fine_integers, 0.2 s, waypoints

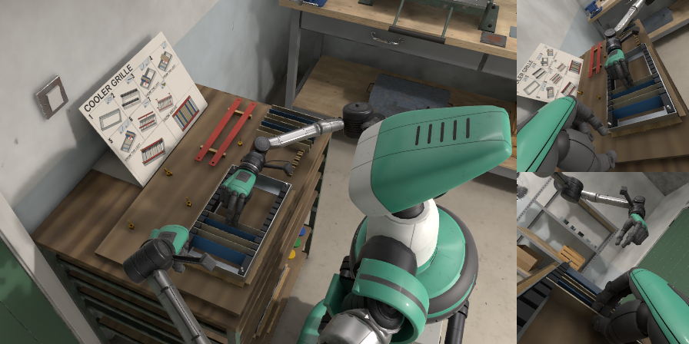R 463 25 56, 1 65 -76, -2 76 65, 2, tips 15 38 124, 23 55 125, 6 55 126, -10 43 56, -22 41 51. L 471 257 200, 0 -6 -100, -33 94 -6, 12, tips 15 -28 124, 15 -66 126, 7 -44 74, -10 -40 66, -21 -39 60. Base. Camera 121 662 1080, 26 -61 -75, -91 -40 1
46304,2464,5550,-289,29294,10916,190,1472,3801,12421,2348,5521,12497,637,5460,12557,-1009,4326,5569,-2180,4145,5107,47099,25703,20010,5274,-30873,905,1224,1515,-2763,12421,1498,-6616,12552,660,-4357,7416,-989,-4045,6563,-2139,-3931,5972,0,0,0

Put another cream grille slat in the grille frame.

46313,1236,6792,-285,29411,10633,446,1478,3632,12417,2360,5657,12508,642,5598,12556,-1040,4271,5578,-2138,4143,5110,47084,25687,20019,5274,-30877,905,1232,1525,-2717,12424,1483,-6590,12545,657,-4385,7378,-993,-4062,6564,-2116,-3928,5977,7,3,1
